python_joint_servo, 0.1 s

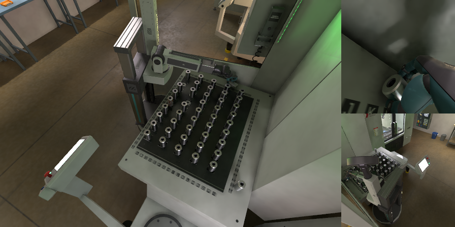R joints -1 82 87 28 -50 -72, 710 82 11, 24 -16 -96, 56 83 0, 40, tips 16 19 122, 24 73 123, 6 74 122, -8 28 69, -16 31 59. Torso joints 623. Base. Camera 407 -1179 1216, -12 55 -83, 98 22 0
arm.servo_j([-0.024, 1.436, 0.087, 0.483, -0.881, -1.260])
arm.gripper.move(0.040)
arm.move_thumb(0.016, 0.019, 0.122)
arm.move_index(0.024, 0.073, 0.123)
arm.move_middle(0.006, 0.074, 0.122)
arm.move_ring(-0.008, 0.028, 0.069)
arm.move_little(-0.016, 0.031, 0.059)
torso.move(0.623)
base.move(0.000, 0.000, 0.000)

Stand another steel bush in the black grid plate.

arm.servo_j([-0.022, 1.448, 0.088, 0.480, -0.891, -1.256])
arm.gripper.move(0.025)
arm.move_thumb(0.019, 0.050, 0.112)
arm.move_index(0.022, 0.057, 0.120)
arm.move_middle(0.005, 0.058, 0.117)
arm.move_ring(-0.008, 0.028, 0.066)
arm.move_little(-0.016, 0.031, 0.058)
